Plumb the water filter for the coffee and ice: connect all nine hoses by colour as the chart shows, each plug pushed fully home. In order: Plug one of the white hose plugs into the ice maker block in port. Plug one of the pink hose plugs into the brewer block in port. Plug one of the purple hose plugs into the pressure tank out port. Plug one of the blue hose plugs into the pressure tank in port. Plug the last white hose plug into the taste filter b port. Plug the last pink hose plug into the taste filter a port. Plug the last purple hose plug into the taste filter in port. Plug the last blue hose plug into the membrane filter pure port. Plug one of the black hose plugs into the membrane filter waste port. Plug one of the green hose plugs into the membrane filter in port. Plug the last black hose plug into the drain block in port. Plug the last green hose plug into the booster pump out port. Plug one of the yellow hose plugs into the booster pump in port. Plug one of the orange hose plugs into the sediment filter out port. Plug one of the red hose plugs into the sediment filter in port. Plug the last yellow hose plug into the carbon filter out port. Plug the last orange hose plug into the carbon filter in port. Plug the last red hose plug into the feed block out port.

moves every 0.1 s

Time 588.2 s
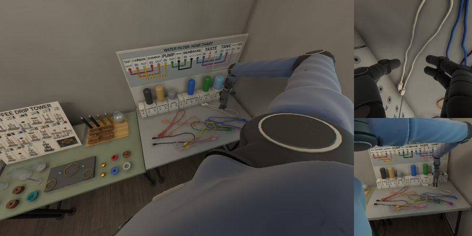C552 R601711454500600500487500401057t500459666i515539667m485539668e637566367 E466552

R492511502500522500500
R494512501501515500500
R498506500501508500500
hold
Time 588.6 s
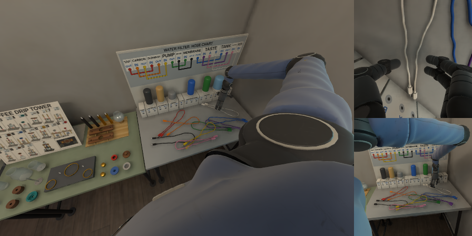C552 R598716455500600500458500409057t500459666i515539667m485539668e634569369 E466552

R500498498
R499498498
hold
hold
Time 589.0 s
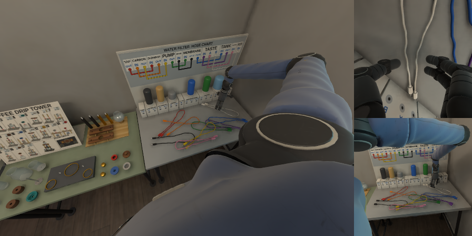C552 R598716455500600500457500410057t500459666i515539667m485539668e634569369 E466552

R500500499
R500502499
R500503499
R500503499
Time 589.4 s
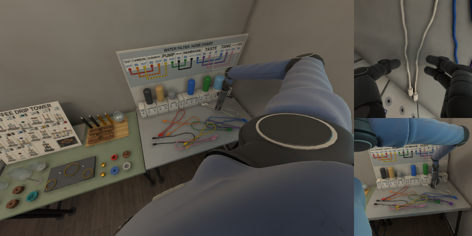C552 R598718455500600500457500410057t500459666i515539667m485539668e633570369 E466552

R500504498
R500504498
R500503498
R500503498
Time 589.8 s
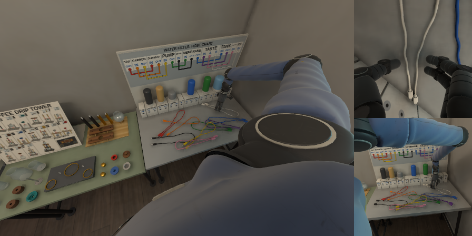C552 R598721455500600500457500410057t500459666i515539667m485539668e632571370 E466552

R500504498
R499503499
R499503499
R500503499
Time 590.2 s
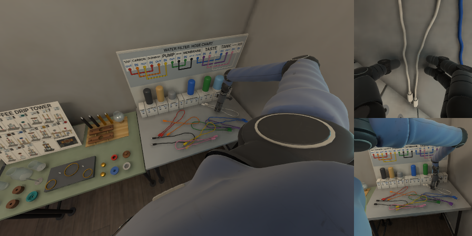C552 R598723455500600500457500410057t500459666i515539667m485539668e632572370 E466552

R500504499
R499504499
R500498498
hold
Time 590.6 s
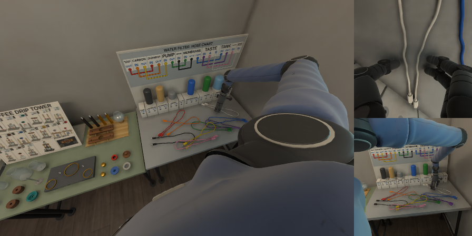C552 R598724455500600500457500410057t500459666i515539667m485539668e631573371 E466552

R499498499
hold
hold
hold
R500500498t500502498i500496494m500496494
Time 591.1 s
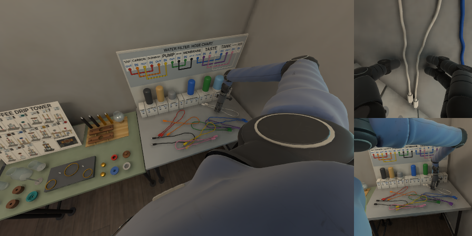C552 R598724455500600500457500410057t500459666i515539667m485539668e631573370 E466552

R500502499t500505493i500495493m500495493
R499503498i500495494m500496494
R499503498i500496497m500496497
R500501499i500496499m500496499
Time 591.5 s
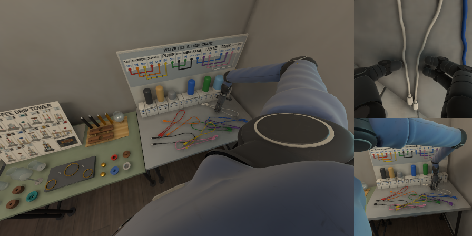C552 R598725455500600500457500410047t500464659i515534660m485534661e631574371 E466552

Rt500501500i500495500m500495500
Rt500502500i500495500m500495500
Rt500503500i500495500m500495500
Rt500503500i500495500m500495500
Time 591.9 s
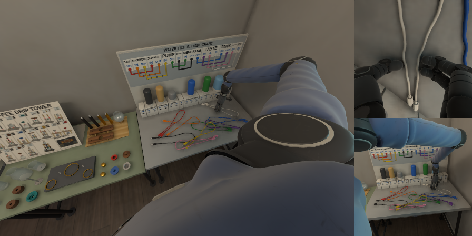C552 R598726455500600500457500410040t500466659i515529660m485529660e630574371 E466552

Rt500506500i500495500m500495500
Rt500506500i500495500m500495500
Ri500495500m500495500
Rt500504500i500495500m500495500
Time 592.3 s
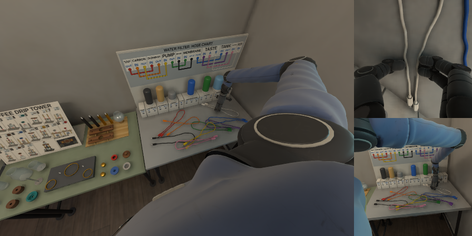C552 R598726455500600500457500410029t500472659i515523660m485523660e630574371 E466552

Rt500504500i500495500m500495500
Rt500504500i500495500m500495500
Rt500505500i500495500m500495500
Rt500505500i500495500m500495500
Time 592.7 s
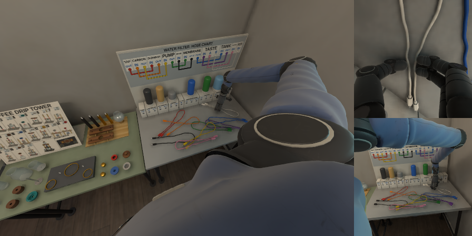C552 R598726455500600500457500410017t500477659i515516660m485516660e630574371 E466552

Rt500505500i500495500m500495500
Rt500505500i500495500m500495500
Rt500505500i500495500m500495500
Rt500505500i500495500m500494500
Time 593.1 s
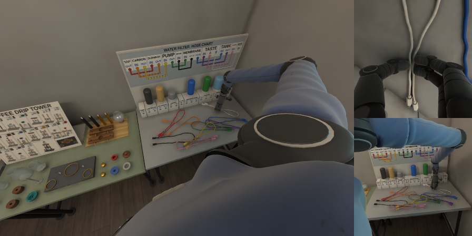C552 R598726455500600500457500410007t500482659i515511661m485512661e630574371 E466552

Rt500506499i500494499m500494499
Rt500501499i500494499m500493499
Ri500493499m500497499
Rt500506497i500496498m500495497
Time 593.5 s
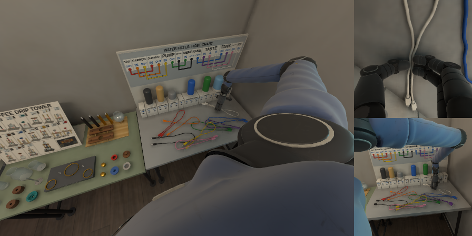C552 R598725455500600500457500410004t500482660i515508662m485509662e631574371 E466552

Rt500512493i500493494m500492494
R500497498500499500500t500518490i500489492m500487492
R500486497500496500500t500518489i500488491m500486491
R500474496500493500500i500488492
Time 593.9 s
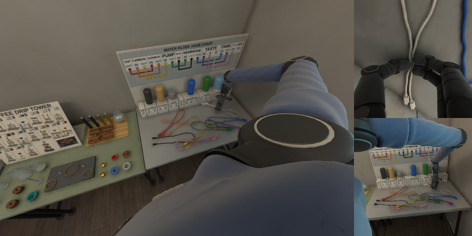C552 R598723455500600500460500408001t500485659i515508661m485509661e632572370 E466552

R499468493500487500500t500516490i500487492
R498466490499481500500
R494469488499477500500
R489475488499476500500
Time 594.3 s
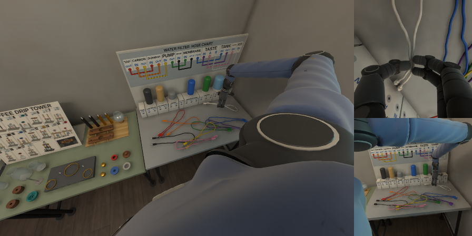C552 R597710451500600500486500401000t500485659i515508661m485508661e638566366 E466552

R484493488499476500500
R482511489500477500500
R485524492500485500500
R491528496500494500500
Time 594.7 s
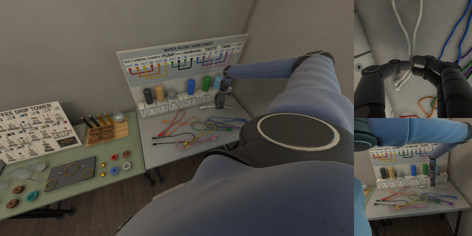C552 R590713447500600500518500402000t500485659i515508661m485508661e637567367 E466552

R494526499
R496521499e487511509
R498511498
hold
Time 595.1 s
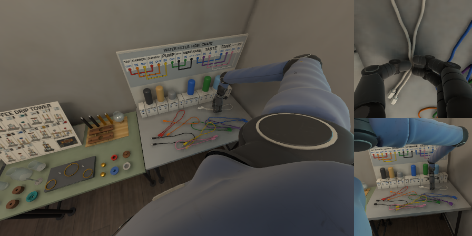C552 R588723447500600500519500402000t500485659i515508661m485508661e632571370 E466552

hold
hold
hold
R500489496500498500500
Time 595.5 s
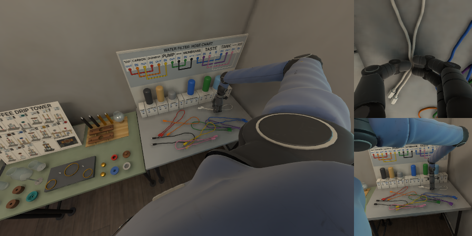C552 R589723447500600500519500402000t500485659i515508661m485508661e633571370 E466552

R501481492500495500500
R502480486500493500500
R502486481500491500500
R502498481500491500500
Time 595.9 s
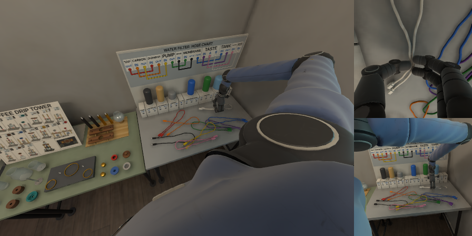C552 R589717443500600500527500404000t500485659i515508661m485508661e638566365 E466552

R501509484499493500500
R499514490499496500500
R498514495
R499508497
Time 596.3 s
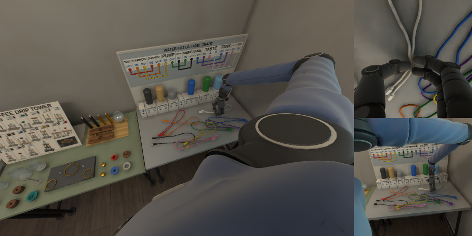C552 R589721438500600500535500406000t500485659i515508661m485508661e638568366 E466552

hold
hold
hold
hold
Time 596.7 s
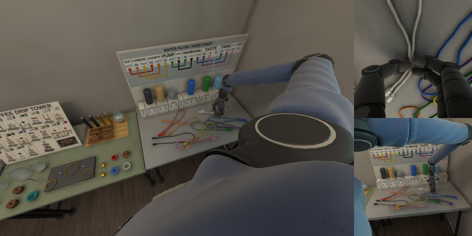C552 R589723437500600500535499406000t500485659i515508661m485508661e638568366 E466552

hold
hold
hold
R500498498t500513491i500490493m500490493
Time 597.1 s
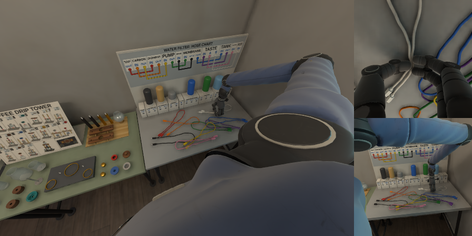C552 R589723437500600499535499406000t500485659i515508661m485508661e638568366 E466552

Rt500501496i500503497m500503497
Rt500488500i500517499m500517499
Rt500483500i500522499m500522499
Rt500483502i500520501m500520501
